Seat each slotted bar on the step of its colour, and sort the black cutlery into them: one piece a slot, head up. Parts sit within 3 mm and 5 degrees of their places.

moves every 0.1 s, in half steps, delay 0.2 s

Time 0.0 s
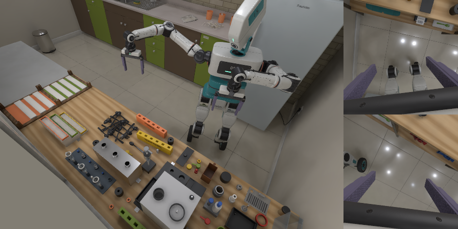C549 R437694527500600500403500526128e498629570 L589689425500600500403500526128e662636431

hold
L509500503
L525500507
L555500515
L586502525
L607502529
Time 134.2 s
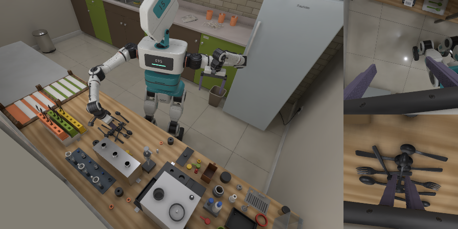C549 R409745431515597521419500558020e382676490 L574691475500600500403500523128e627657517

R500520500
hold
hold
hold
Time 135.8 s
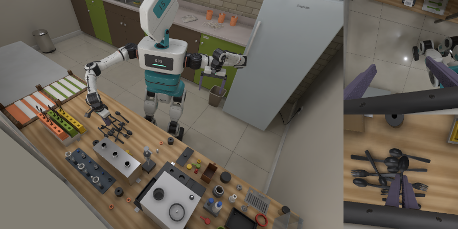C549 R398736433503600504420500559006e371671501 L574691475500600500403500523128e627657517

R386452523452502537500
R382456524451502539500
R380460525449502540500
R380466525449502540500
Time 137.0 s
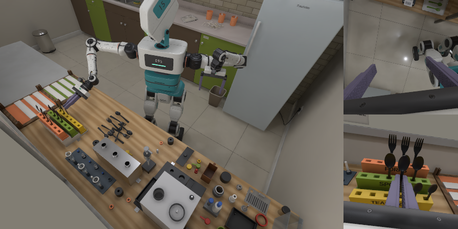C549 R328715447441531426422501562006e356662565 L574691475500600500403500523128e627657517

hold
hold
R499502498498492501500
R499508498499486502500
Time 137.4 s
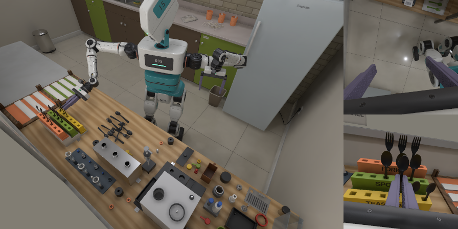C549 R326717448439528425422500563006e356663563 L574691475500600500403500523128e627657517

R498514501501490502500
R500514500
R499520498
R498530499
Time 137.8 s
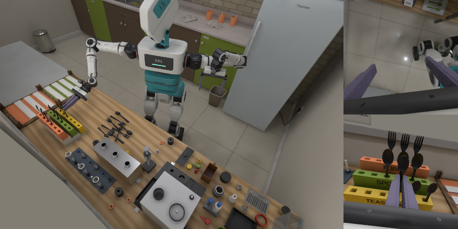C549 R326719447444527421418500558006e356662565 L574691475500600500403500523128e627657517

R499542498
R499550498
R499544498
R498536501
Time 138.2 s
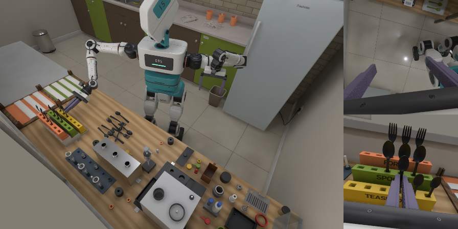C549 R325726447444527421418499558006e356665562 L574691475500600500403500523128e627657517

R500520500
hold
R500500500
hold
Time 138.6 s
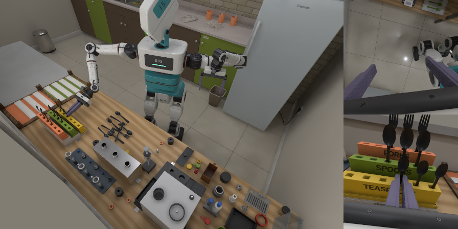C549 R325733447444527421418500558006e355668558 L574691475500600500403500523128e627657517

R500500500500500500510
R500500500500500500509
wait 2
R502500501
R510496512
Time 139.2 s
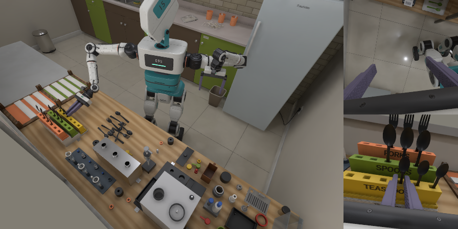C549 R325733447444527421418500558016e355668558 L574691475500600500403500523128e627657517

R518492526
R530486537502498499500
R539484541507494496500
R544486531521486487500
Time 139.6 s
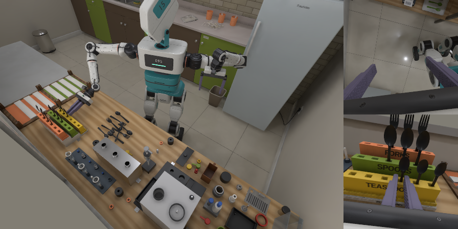C549 R327732450444527421418500558015e356666560 L574691475500600500403500523128e627657517

R548490515534478480500
R547490503534476480500
R539492499531478485500
R533496499530480487500
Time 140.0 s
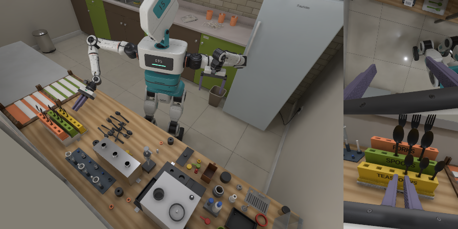C549 R337730457455543422413499550015e358658571 L574691475500600500403500523128e627657517

R530496497528480488505e500466487
R530494497528480490500e498464480
R534496496531480491500
R534494496531480491500
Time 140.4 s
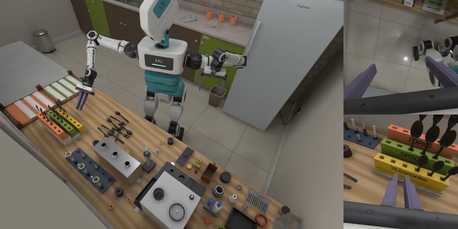C549 R344728456472564428406498535015e359651572 L574691475500600500403500523128e627657517

R539496497533480490500
R545494497539476491500
R551494497545470491500
R558496500548466494500e490624403
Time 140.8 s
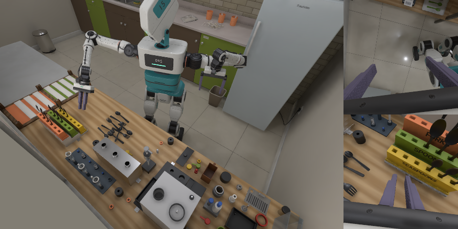C549 R352727456486581442402498521020e357652567 L574691475500600500403500523128e627657517

R564498498552462499500e503612370
R572496496554458505500e516576349
R580496495553454509500e530542345
R586498494550452513500e535508358
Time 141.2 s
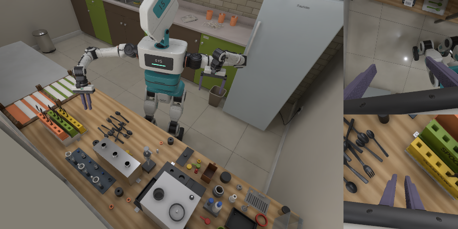C549 R365726455501596473400500494020e356675547 L574691475500600500403500523128e627657517

R592500494544448516500e539480372
R596502493537444520500e544470387
R600506493531440520500e547456399
R596518495524442518500e549454413
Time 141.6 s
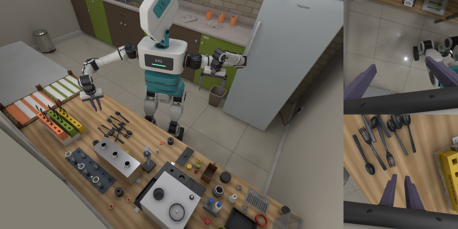C549 R384725454496599510409500458020e363678516 L574691475500600500403500523128e627657517

R586534495518450518500e553462424
R566554497512464513500e549474440
R541570498509478508500e533480463
R519570501503488503500e522490477
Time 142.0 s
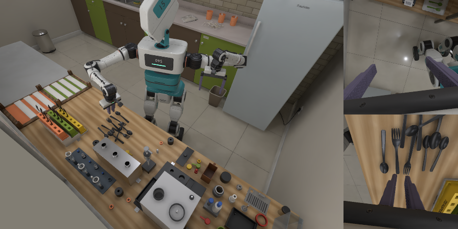C549 R404729453473593522435499424020e375669496 L574691475500600500403500523128e627657517

R506554500
R502532499
R500514500499500498500
hold
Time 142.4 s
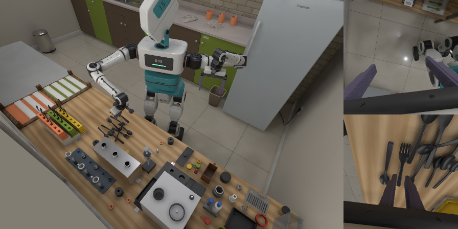C549 R410743453466591523445500417020e381668490 L574691475500600500403500523128e627657517

hold
R500514500
R500528500
R502534499
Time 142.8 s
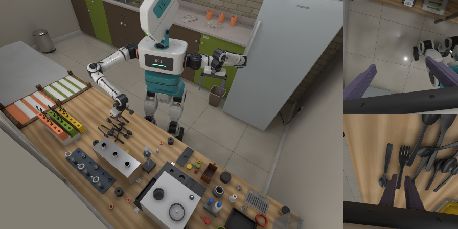C549 R410745453466591523445500417020e380669490 L574691475500600500403500523128e627657517

R500530500500500500480
R500518500
R500506500
hold
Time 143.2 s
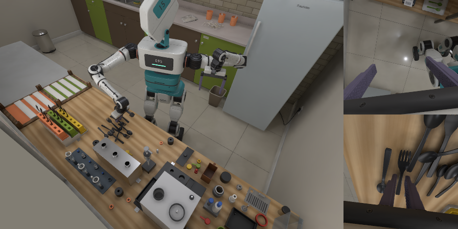C549 R410751453466591523445500417020e381672490 L574691475500600500403500523128e627657517

hold
hold
R500496500
R500484500
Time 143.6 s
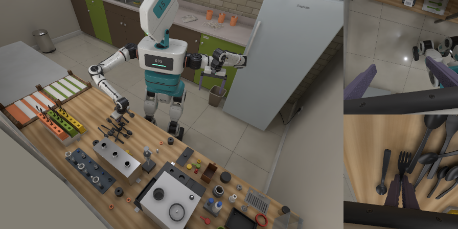C549 R410752453466591523445500417008e381672490 L574691475500600500403500523128e627657517

R498466499499502498500
R483448491494510493500
R463438482487520485500
R438440472480534475500e438466566
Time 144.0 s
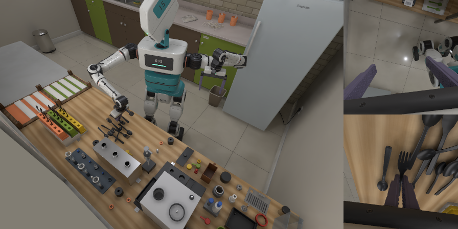C549 R410747453468592522444500417008e381671490 L574691475500600500403500523128e627657517

R420444461470544469500
R410446456464550469500
R408448456460550470500
R407446454455550476500
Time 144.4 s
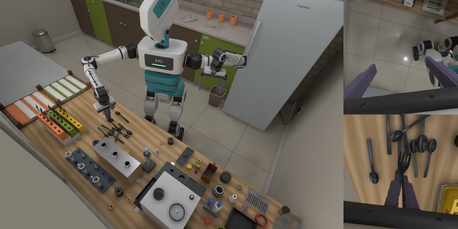C549 R395734446491599510423500437008e368664503 L574691475500600500403500523128e627657517

R407446454453552481500
R407448454452552485500
R408448456451550489500
R407446454449550496500
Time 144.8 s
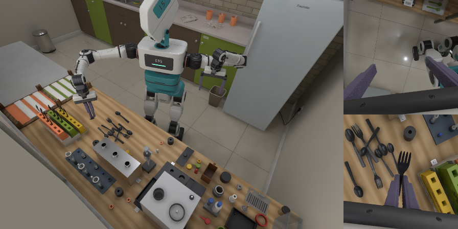C549 R374722435508597476404500471008e358663523 L574691475500600500403500523128e627657517

R407446454448552501500
R409446454449552505500
R407448454450550508500
R408448456452550514500e498498515
